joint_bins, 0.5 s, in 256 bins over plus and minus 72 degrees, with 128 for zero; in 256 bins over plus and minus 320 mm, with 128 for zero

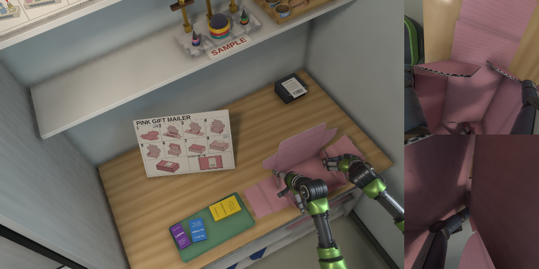R joints -14 9 98 -35 -71 -61, 678 -123 40, 72 28 -64, -17 96 24, 0, tips 0 -6 145, 12 9 146, -12 9 146. L joints -16 16 100 -19 -69 -157, 634 106 56, 18 2 -98, 98 13 18, 126, tips 0 96 133, 12 -100 131, -12 -99 131. Torso joints 537. Base. Camera 181 512 1411, 55 -13 -83, -42 -90 -14

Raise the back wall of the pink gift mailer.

128 128 128 128 128 128 1 128 128 128 128 128 128 128 128 128 129 130 127 130 125 127 255 128 128 128 128 128 128 128 128 128 128 128 128 128
